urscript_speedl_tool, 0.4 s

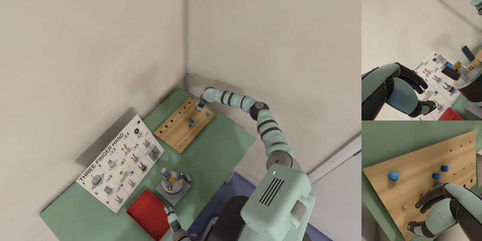R 99 1208 873, -5 70 71, -53 58 -61, 26, tips 13 20 104, 20 59 106, 5 59 105. L -71 1131 231, -36 72 60, 37 70 -61, 24, tips 13 -21 104, 18 -58 105, 4 -58 105. Base. Camera 2086, -1 85 53, 100 1 0

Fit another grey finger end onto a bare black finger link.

speedl(in_tool([0.008, 0.012, 0.015, 0.00, 0.00, -0.01]), a=5) # right
rq_move(173) # right
set_thumb([0.000, 0.000, 0.000]) # right
set_index([0.000, 0.000, 0.000]) # right
set_middle([0.000, 0.000, 0.000]) # right
speedl(in_tool([0.000, 0.000, 0.000, 0.00, 0.00, 0.00]), a=5) # left
rq_move(179) # left
set_thumb([0.000, 0.000, 0.000]) # left
set_index([0.000, 0.000, 0.000]) # left
set_middle([0.000, 0.000, 0.000]) # left
set_base([0.000, 0.000, 0.000])
